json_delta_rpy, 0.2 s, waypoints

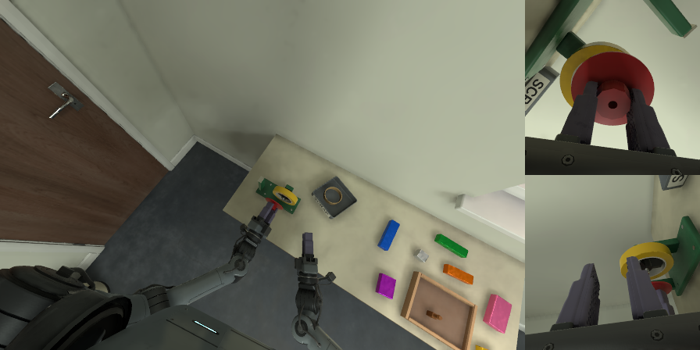R 337 -110 153, 95 31 0, 0 0 -100, 31. L 401 55 97, 99 -17 0, 9 52 85, 33. Base. Camera 212 21 931, 35 14 -93, 38 -92 0

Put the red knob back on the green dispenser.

{"right": {"position": {"x": -2.4, "y": -8.1, "z": 1.8}, "rotation": {"roll": 0.2, "pitch": -0.2, "yaw": -0.1}}, "left": {"position": {"x": 11.8, "y": -23.3, "z": -2.0}, "rotation": {"roll": 1.0, "pitch": 0.0, "yaw": 0.0}, "grip": 0.23}, "base": {"forward": 0.1, "left": -0.2, "turn_left": 0.0}}
